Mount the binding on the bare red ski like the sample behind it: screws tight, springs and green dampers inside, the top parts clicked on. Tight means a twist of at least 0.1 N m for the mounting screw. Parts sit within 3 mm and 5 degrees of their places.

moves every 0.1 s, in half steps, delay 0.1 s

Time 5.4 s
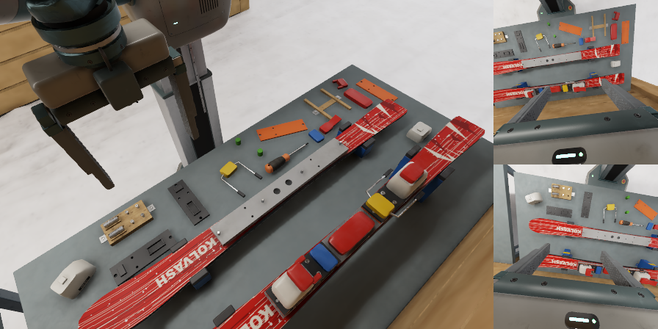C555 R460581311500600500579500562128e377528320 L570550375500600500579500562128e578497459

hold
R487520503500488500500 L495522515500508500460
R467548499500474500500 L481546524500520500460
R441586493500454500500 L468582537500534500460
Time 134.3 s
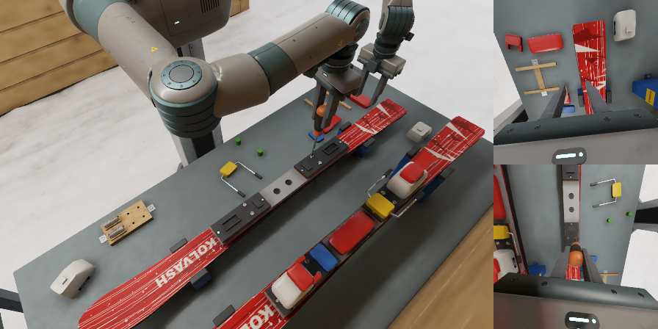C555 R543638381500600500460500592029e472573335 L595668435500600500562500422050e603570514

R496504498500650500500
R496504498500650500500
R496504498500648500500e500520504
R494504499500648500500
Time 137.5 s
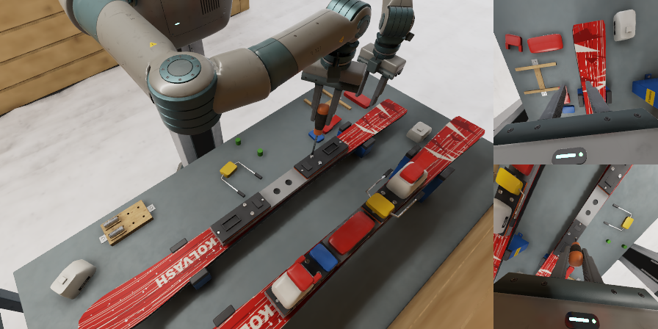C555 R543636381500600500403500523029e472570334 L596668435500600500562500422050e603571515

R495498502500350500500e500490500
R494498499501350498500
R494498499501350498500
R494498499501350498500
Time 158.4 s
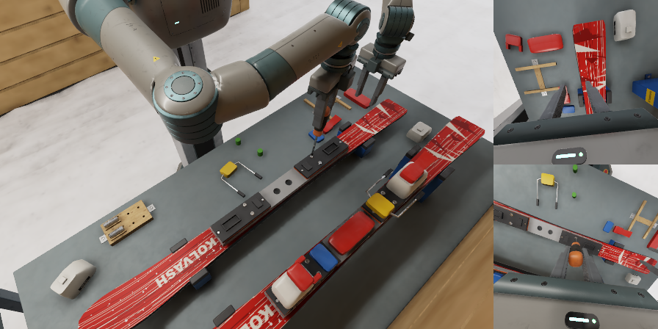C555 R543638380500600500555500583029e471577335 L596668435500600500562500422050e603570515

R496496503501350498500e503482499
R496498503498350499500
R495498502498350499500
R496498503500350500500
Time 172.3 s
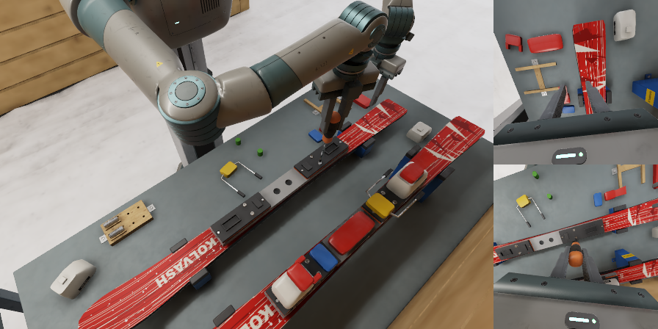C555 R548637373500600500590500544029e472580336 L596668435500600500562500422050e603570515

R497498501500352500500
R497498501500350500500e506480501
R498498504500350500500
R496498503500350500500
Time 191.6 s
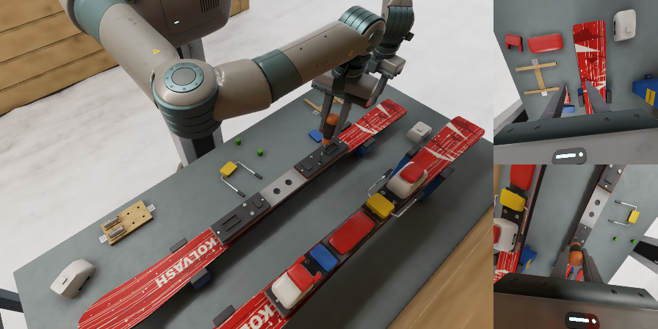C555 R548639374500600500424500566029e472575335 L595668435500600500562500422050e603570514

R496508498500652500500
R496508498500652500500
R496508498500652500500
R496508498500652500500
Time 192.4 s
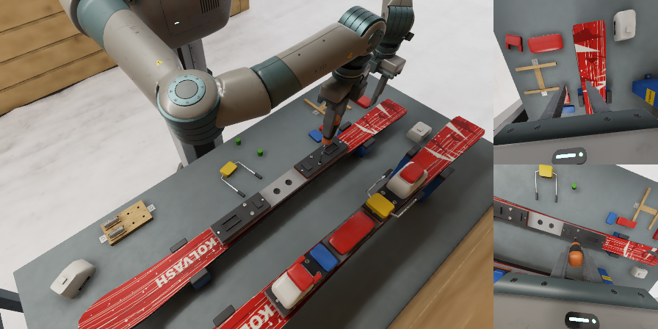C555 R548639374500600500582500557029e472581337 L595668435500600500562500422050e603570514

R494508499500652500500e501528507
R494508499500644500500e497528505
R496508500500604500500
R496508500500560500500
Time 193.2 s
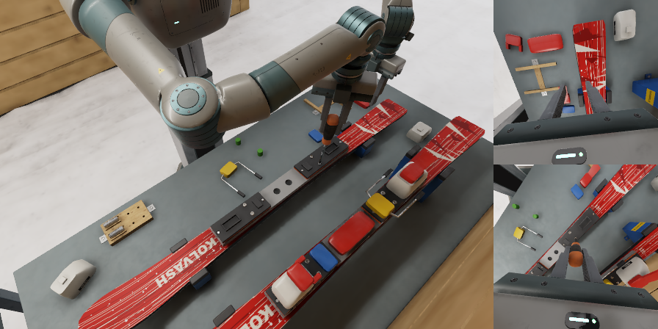C555 R548639374500600500596500472029e472585338 L595668435500600500562500422050e603570514

R496498500500488500500
R496490500500468500500
R498488499500428500500
R498488499500392500500
R497492501500366500500
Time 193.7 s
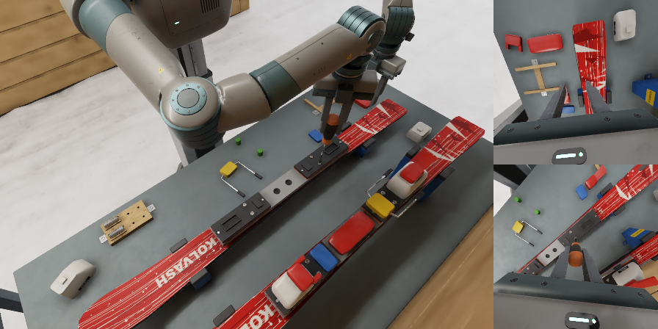C555 R548638373500600500600500496029e472583337 L596668435500600500562500422050e603570515

R496496503500356500500
R496498503500352500500e504474497
R497498501500352500500
R497498501500350500500
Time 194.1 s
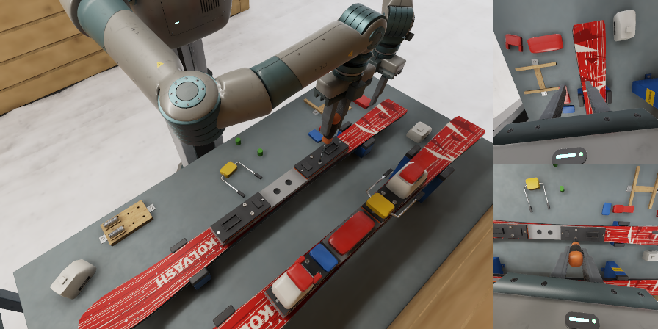C555 R548638374500600500572500570029e472579336 L596668435500600500562500422050e603570515

R497498501500350500500
R496496503500350500500
R495498502500350500500
R495498502500350500500e501482498
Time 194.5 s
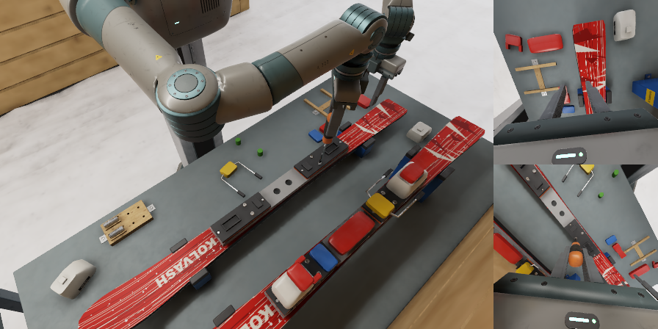C555 R549638374500600500505500600029e472577336 L596668435500600500562500422050e603570515

R495498502501350498500
R496496500501350498500
R495498502500350500500
R496498503500350500500
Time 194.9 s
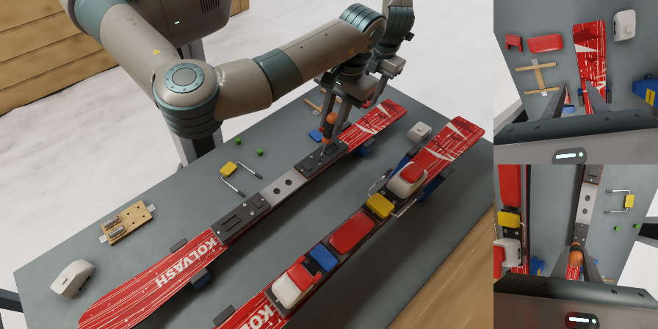C555 R548638374500600500421500561029e472574335 L596668435500600500562500422050e603570515

R496498503500350500500e505486503
R496496500500350500500
R496496498501350498500
R496496498501350498500
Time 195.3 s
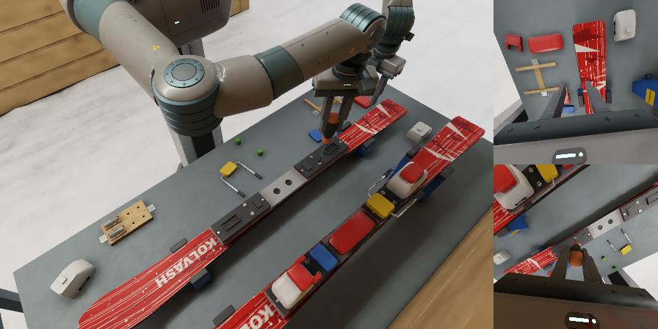C555 R548638374499600500400499491029e472572335 L596668435500600500562500422050e603570515

R496498500501350498500e499486497
R496498500500350500500
R496500500500360500500
R497506501500412500500
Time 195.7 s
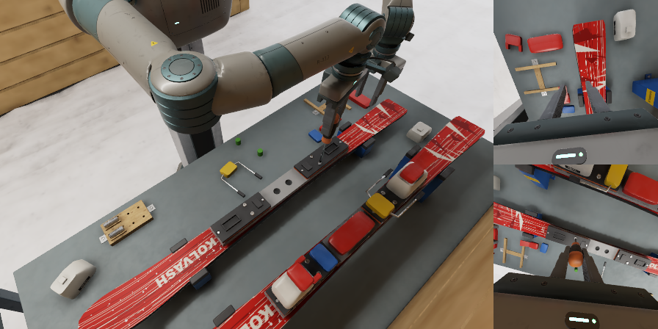C555 R548638374500600500451500413029e472570335 L596668435500600500562500422050e603571515

R497514501501476498500
R497514501501548498500
R496508500500598500500
R497508501500628500500
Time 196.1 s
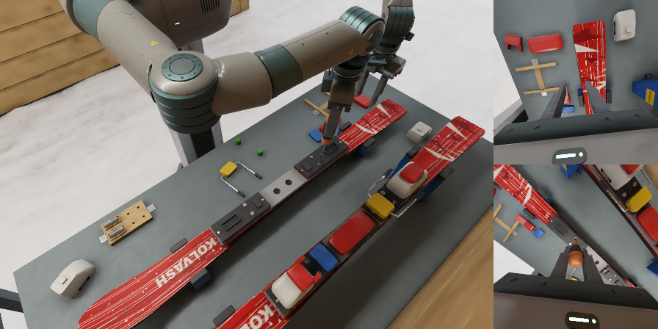C555 R548639374500600500467500406029e472571335 L595668435500600500562500422050e603571515

R497508501500640500500e503514504
R497508501500644500500
R497508501500646500500
R497508501500648500500
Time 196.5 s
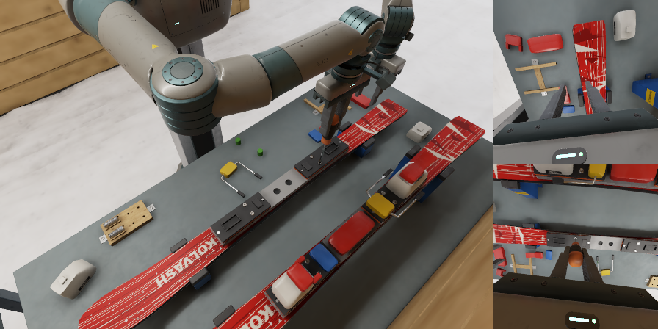C555 R548639374500600500408500462029e472573335 L595668435500600500562500422050e603571515

R498508499500648500500
R498510499500648500500e502518505
R498510499500646500500
R496510498500646500500
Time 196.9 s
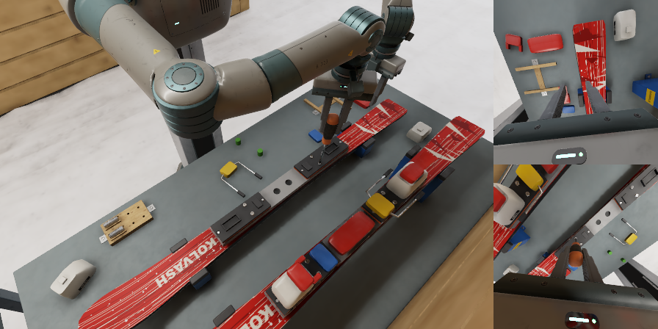C555 R548639374500600500406500533029e472575335 L595668435500600500562500422050e603571515

R496510498500646500500
R496510498500648500500
R496510498500640500500e502522505
R496510498500602500500
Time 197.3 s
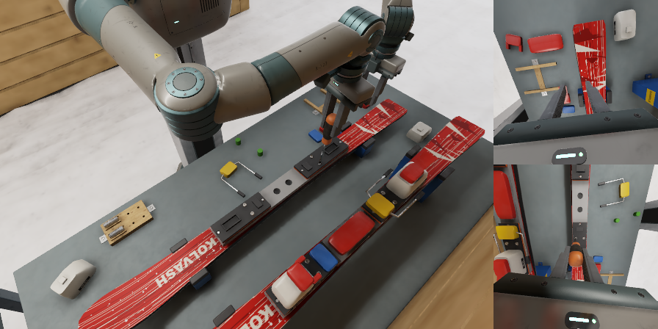C555 R548639374500600500469500595029e472578336 L595668435500600500562500422050e603570514

R496510498500558500500
hold
hold
hold
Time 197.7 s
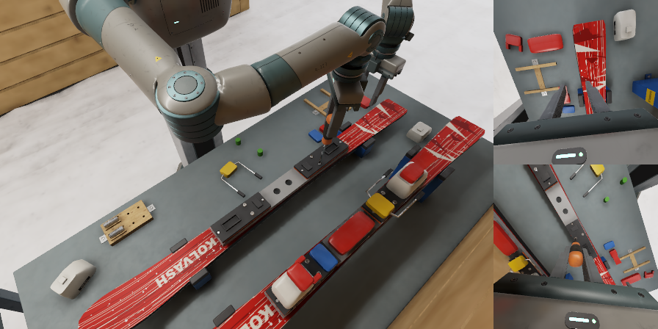C555 R549639374500600500501500600029e472578336 L595668435500600500562500422050e603570514

hold
R496508500500492500500
R496504500500480500500
R496494500500478500500
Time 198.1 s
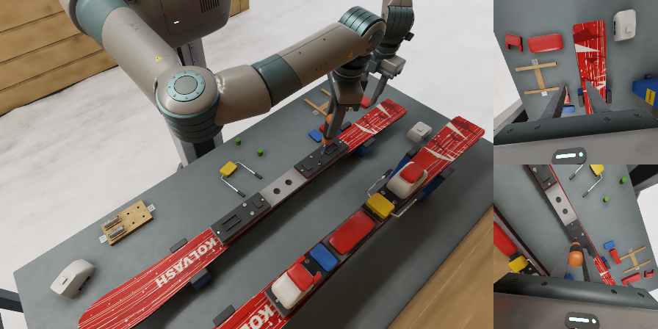C555 R549639374500600500498500600029e472578336 L595668435500600500562500422050e603570514

R494480499500482500500
R486464493500470500500
R470450485500448500500
R444448469500414500500
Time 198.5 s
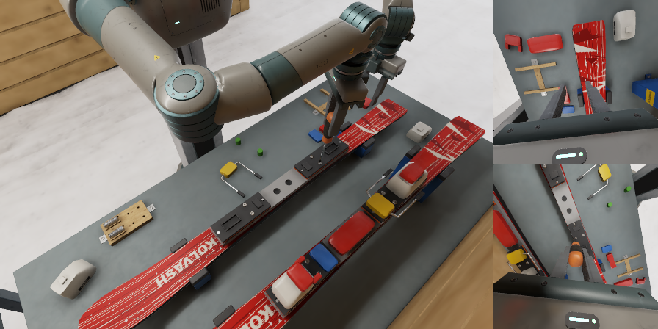C555 R548636373500600500484500599029e472577336 L596668435499600500562500422050e603570514

R418452454500388500500
R400460441500370500500e414472439
R389470435500362500500e400474436
R387478434500360500500
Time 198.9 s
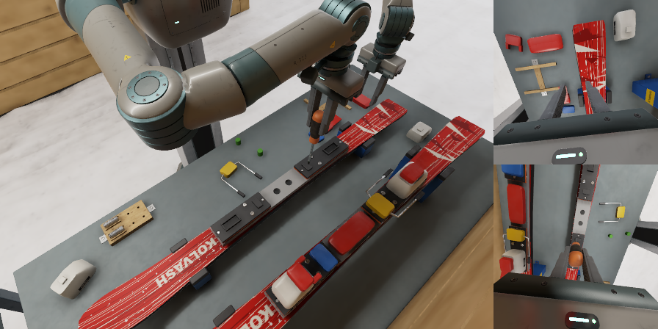C555 R533628364500600500422500563029e458571325 L595668435500600500562500422050e603570515

R386484434500358500500
R387490436499360502500
R388496437499362502500
R392502439499366502500
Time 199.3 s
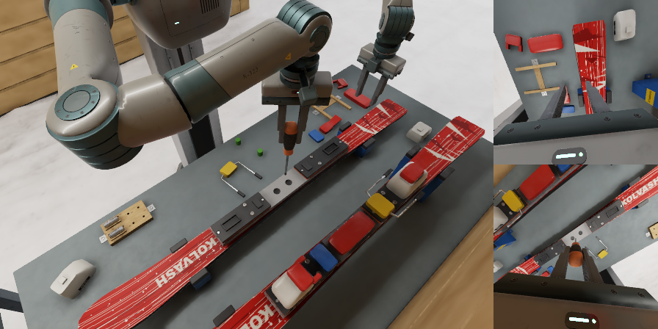C555 R515626353500600500401500488029e439569316 L596668435500600500562500422050e603570515

R394508440500368500500
R395514441500370500500e386502477
R399524443500372500500
R415532451499386502500
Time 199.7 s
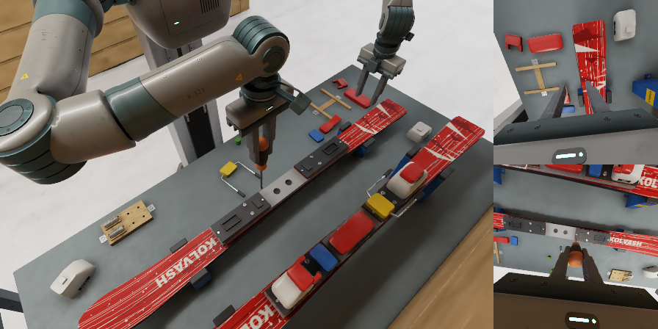C555 R498629343500600500435500424029e419570312 L595668435500600500562500422050e603570515

R437540464500406500500
R463534479500436500500
R481526493
R494514499
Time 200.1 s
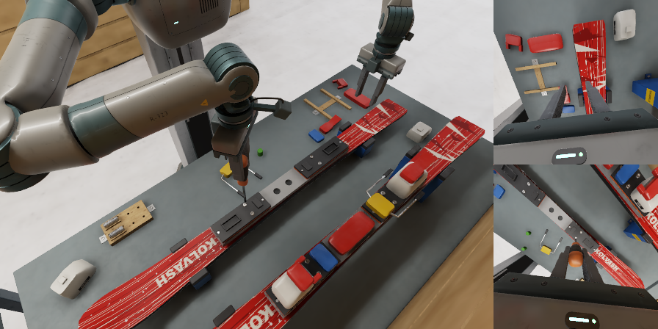C555 R490634339500600500471500404029e410572311 L595668435500600500562500422050e603570515

R497508501
R497504501500498500500
hold
hold
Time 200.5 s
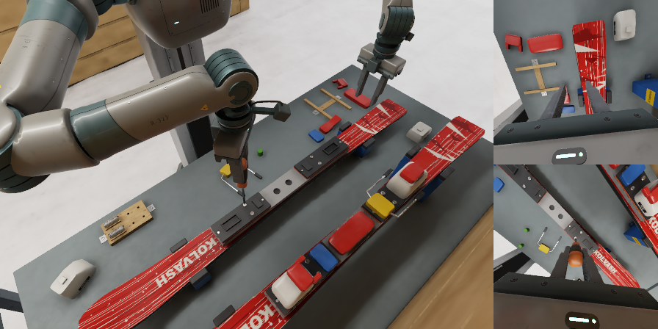C555 R490636339500600500475500403029e409573311 L595668435500600500562500422050e603570515

hold
R496498503
hold
R496500504
R496502503
R496504503
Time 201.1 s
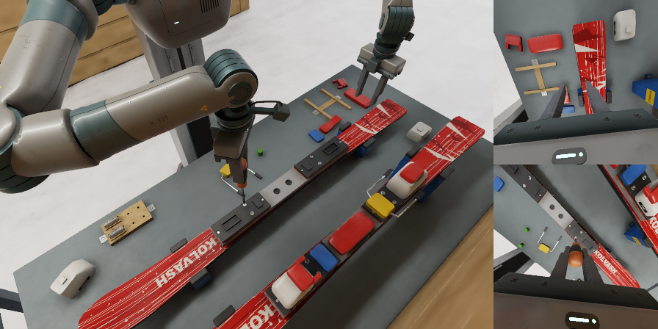C555 R490636339500600500475500403029e409574311 L595668435500600500562500422050e603570515

R497504501
R497506501
R497508501
R497508501
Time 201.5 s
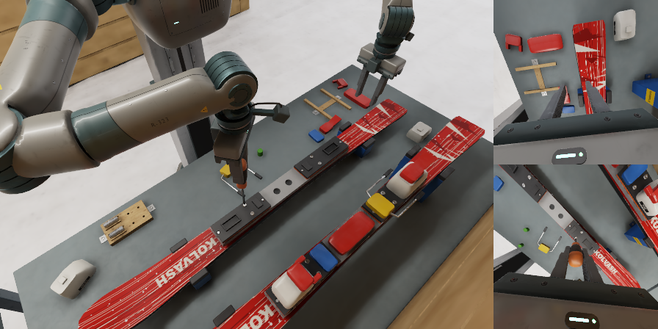C555 R490638339500600500475500403029e409574311 L595668435500600500562500422050e603570515

R497508501
hold
hold
hold
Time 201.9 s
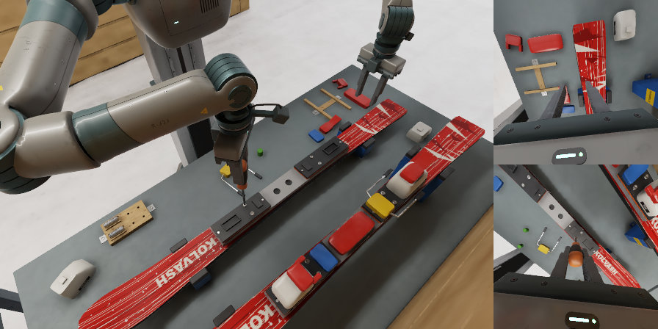C555 R490638339500600500475500403029e409575311 L595668435500600500562500422050e603570515

R497506501500548500500
R499506502500594500500
R499506502500632500500
R499506502500644500500e504514502
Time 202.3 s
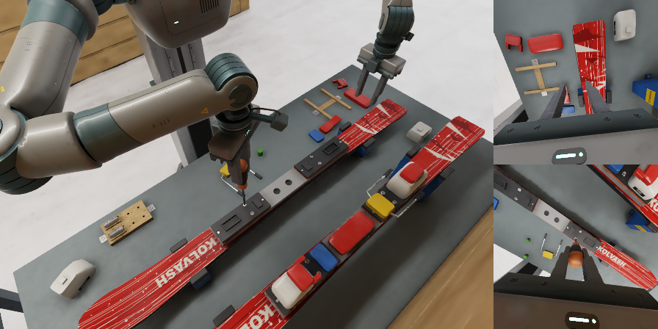C555 R490638339500600500439500421029e410576312 L595668435500600500562500422050e603570515

R499506502500648500500
R497506501500648500500
R497506501500650500500
R497506501500650500500e499516502
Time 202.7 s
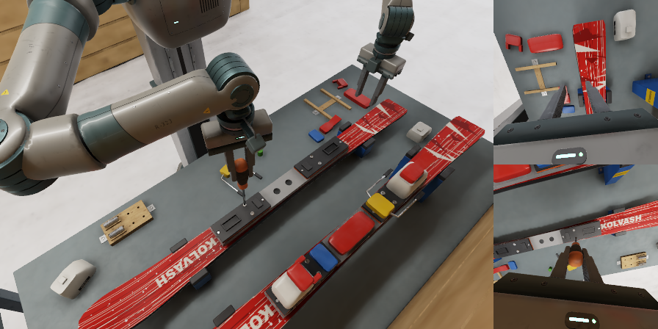C555 R490638339500600500400500492029e410578312 L595668435500600500562500422050e603570514

R497506501500650500500
R498506499500650500500
R498506499500650500500
R498506499500650500500
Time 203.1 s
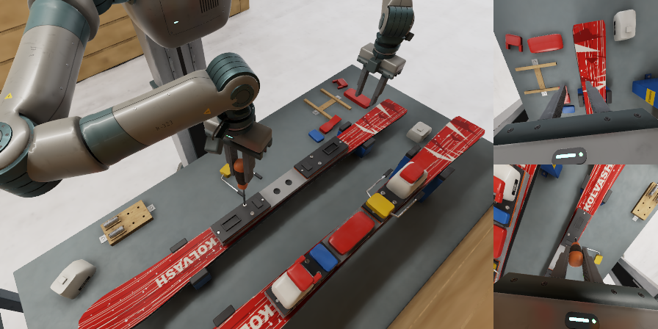C555 R490638339500600500428500570029e410580312 L595668435500600500562500422050e603570514

R498506499500650500500e499518502
R498506499500650500500
R496506498500650500500
R496506498500650500500
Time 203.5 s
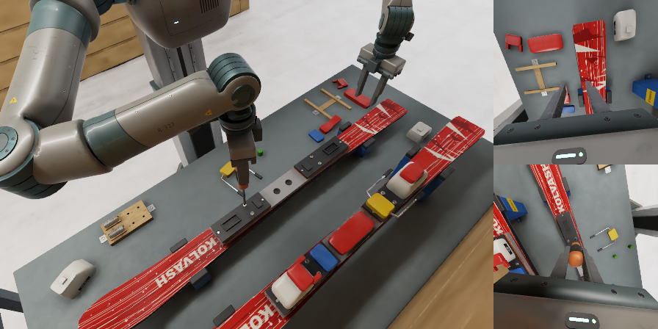C555 R491638339500600500505500600029e411582313 L595668435500600500562500422050e603570515

R496506498501650498500
R496506500500650500500e498518504
R496506500500650500500
R496506500500650500500
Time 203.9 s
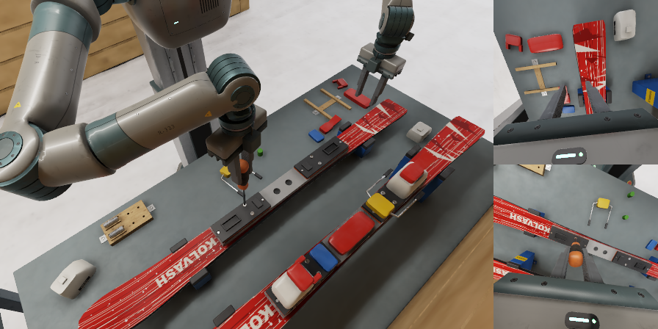C555 R490638339500600500578500563029e411585313 L595668435500600500562500422050e603570515

R496506500500650500500
R496506500500650500500
R496506500501644498500
R496506500501606498500e498516504
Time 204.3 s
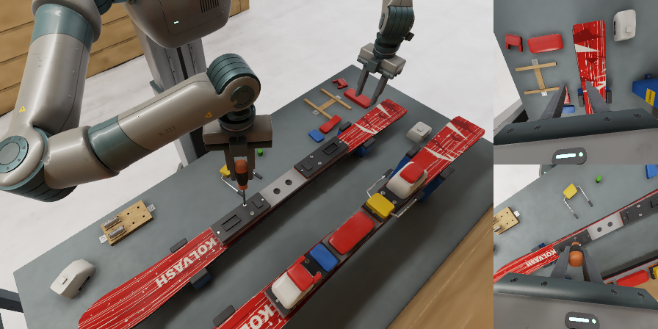C555 R490638339499600500600501494029e411587314 L596668435500600500562500422050e603570515

R496506500501562498500
hold
R497506501500508500500
hold
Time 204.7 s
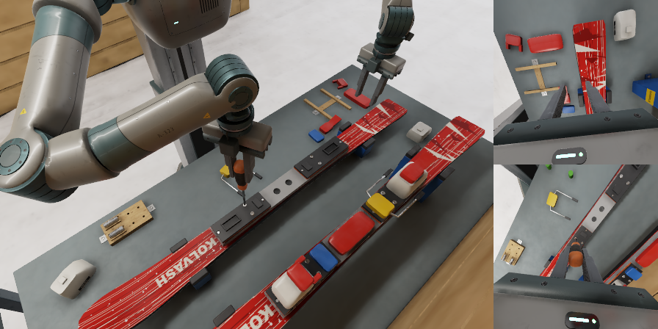C555 R490638339500600500591500458029e411589314 L595668435500600500562500422050e603570515

hold
R497496501500486500500e498480495
R497488501500468500500e495454488
R497486501501428498500e494430486
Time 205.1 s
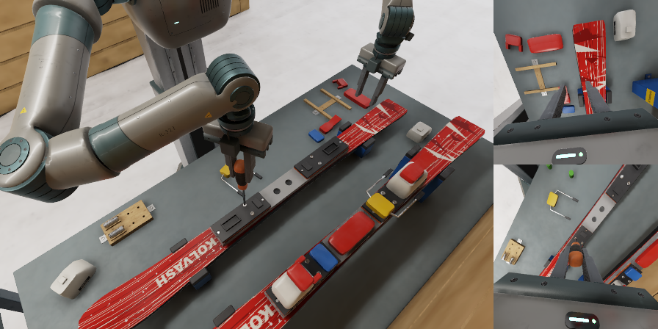C555 R490638339500600500593500464029e411586313 L596668435500600500562500422050e603570515

R497486501500392500500e499440488
R497492501500366500500e499460493
R497496501500356500500e504480497
R499498502500352500500
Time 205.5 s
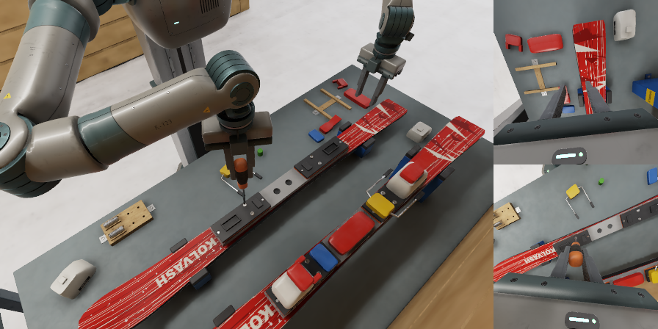C555 R490637339500600500598500520029e410579312 L595668435500600500562500422050e603570515

R497498501500352500500
R497498501500350500500
R496496503500350500500
R496498503500350500500e499486497
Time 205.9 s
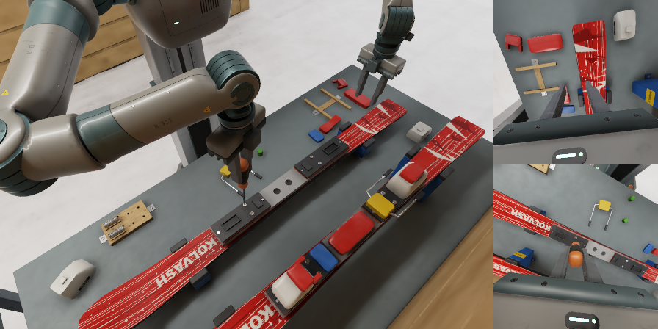C555 R490637339500600500540500592029e410577312 L596668435500600500562500422050e603570515

R496498503500350500500
R496498503500350500500
R497498501500350500500
R497498501500350500500
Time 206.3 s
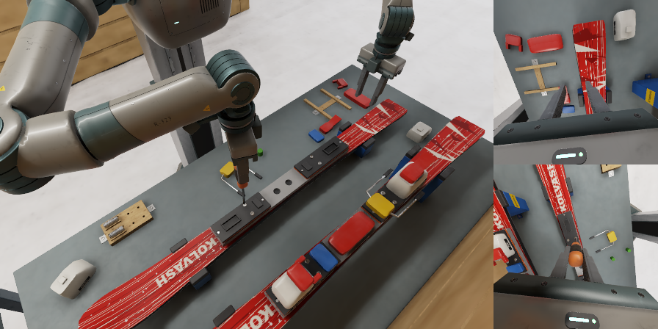C555 R490637339500600500457500590029e410574311 L595668435500600500562500422050e603570515

R496498503500350500500
R496498503501350498500e496490498
R496498503501350498500
R496498500501350498500
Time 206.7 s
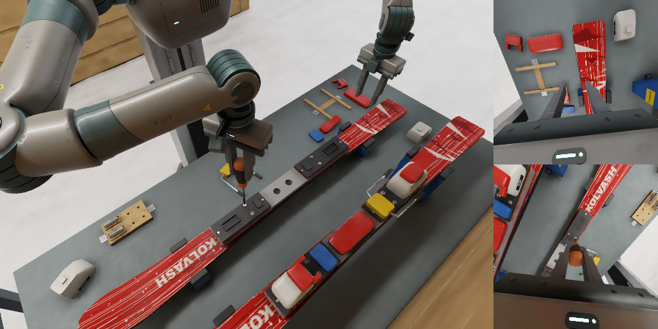C555 R490637339500600500404500526029e410573311 L596668435500600500562500422050e603570515

R496498500498350499500
R496498500498350499500e503486499
R496498500498350499500
R496498500500350500500
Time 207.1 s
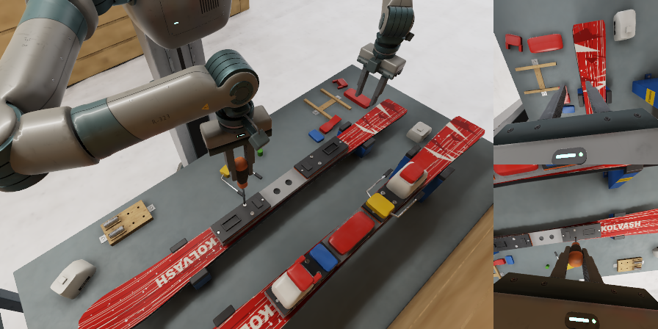C555 R490637339500600500417500444029e410571311 L595668435500600500562500422050e603571515

R498498499500360500500
R498508499500412500500
R497516501500476500500
R497516501500550500500
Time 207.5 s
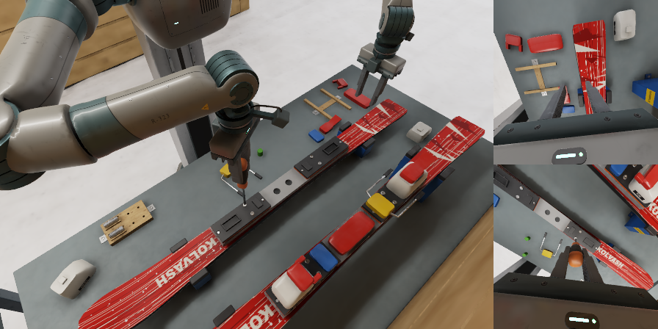C555 R490638339500600500460500408029e410571311 L595668435500600500562500422050e603571515

R497508501500602500500
R497506501500634500500
R497506501501646498500e499512502
R497506501500650500500
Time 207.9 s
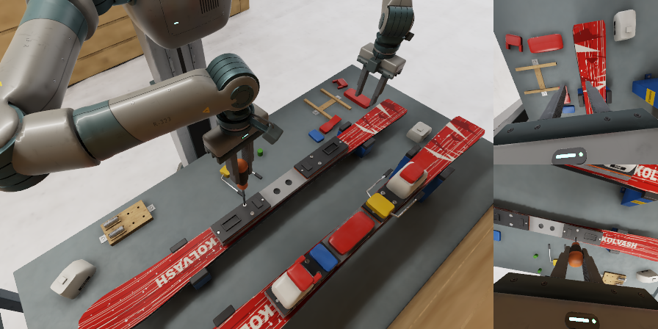C555 R490638339500600500413500450029e410573311 L595668435500600500562500422050e603571515

R499506502500652500500
R499506502500652500500
R499506502500652500500
R497506501498652499500e504514502
